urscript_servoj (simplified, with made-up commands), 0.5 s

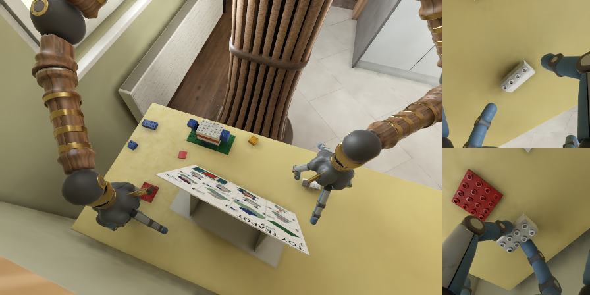R joints 37 71 -104 72 75 -71 47, 768 -246 750, 1 0 -100, 99 -12 1, 25, tips 0 -20 178, 138 0 164, 0 24 179, -138 0 164. L joints 91 54 -118 125 45 -91 137, 440 331 749, 0 0 -100, 7 -100 0, 106, tips 0 63 179, 146 0 158, 0 -63 179, -146 0 157. Torso joints 354. Base. Camera 785 94 1493, -43 -16 -89, -35 94 0
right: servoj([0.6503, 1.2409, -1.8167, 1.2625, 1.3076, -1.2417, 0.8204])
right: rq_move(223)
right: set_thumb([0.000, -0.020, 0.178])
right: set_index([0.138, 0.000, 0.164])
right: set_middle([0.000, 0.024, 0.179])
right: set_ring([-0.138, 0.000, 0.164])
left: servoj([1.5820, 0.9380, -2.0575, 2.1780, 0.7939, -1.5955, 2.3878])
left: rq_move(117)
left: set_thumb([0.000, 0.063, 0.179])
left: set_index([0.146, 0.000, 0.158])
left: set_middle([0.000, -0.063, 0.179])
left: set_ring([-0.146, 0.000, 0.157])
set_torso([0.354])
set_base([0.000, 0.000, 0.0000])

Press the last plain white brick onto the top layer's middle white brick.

right: servoj([0.8274, 1.3620, -1.8132, 1.4810, 1.3776, -1.3114, 0.5261])
right: rq_move(242)
right: set_thumb([0.000, 0.008, 0.160])
right: set_index([0.123, 0.000, 0.174])
right: set_middle([0.000, -0.017, 0.149])
right: set_ring([-0.122, 0.000, 0.174])
left: servoj([1.5822, 0.9375, -2.0589, 2.1760, 0.7926, -1.5937, 2.3870])
left: set_thumb([0.000, 0.062, 0.179])
left: set_ring([-0.146, 0.000, 0.158])
set_torso([0.355])
set_base([0.000, 0.000, 0.0001])
